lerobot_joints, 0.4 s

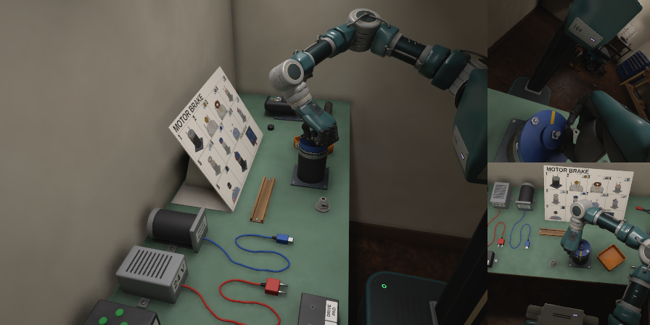R joints 108 24 -109 87 143 -90 -107, 445 -10 142, 0 -1 -100, -95 31 0, 0, tips 17 35 106, 19 57 108, 6 43 69, -10 41 62, -21 40 56. Torso joints 616. Base. Camera 422 813 682, 23 -77 -59, -96 -26 -4
{"j1.pos": 108.1, "j2.pos": 23.6, "j3.pos": -109.1, "j4.pos": 86.5, "j5.pos": 142.9, "j6.pos": -90.2, "j7.pos": -106.7, "grip.pos": 0, "thumb_x.pos": 16.9, "thumb_y.pos": 35.2, "thumb_z.pos": 105.5, "index_x.pos": 18.8, "index_y.pos": 57.0, "index_z.pos": 107.7, "middle_x.pos": 6.1, "middle_y.pos": 43.4, "middle_z.pos": 69.2, "ring_x.pos": -9.7, "ring_y.pos": 41.2, "ring_z.pos": 61.9, "little_x.pos": -21.4, "little_y.pos": 40.1, "little_z.pos": 56.3, "t1.pos": 615.5, "forward.pos": 0.0, "left.pos": 0.0, "turn_left.pos": 0.0}

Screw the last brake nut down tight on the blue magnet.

{"j1.pos": 108.0, "j2.pos": 23.7, "j3.pos": -109.0, "j4.pos": 86.7, "j5.pos": 142.8, "j6.pos": -90.2, "j7.pos": -106.9, "grip.pos": 5, "thumb_x.pos": 16.9, "thumb_y.pos": 32.9, "thumb_z.pos": 106.5, "index_x.pos": 17.9, "index_y.pos": 61.7, "index_z.pos": 107.8, "middle_x.pos": 6.0, "middle_y.pos": 43.5, "middle_z.pos": 72.5, "ring_x.pos": -9.8, "ring_y.pos": 41.3, "ring_z.pos": 64.2, "little_x.pos": -21.5, "little_y.pos": 40.2, "little_z.pos": 57.4, "t1.pos": 615.5, "forward.pos": 0.0, "left.pos": 0.0, "turn_left.pos": 0.0}
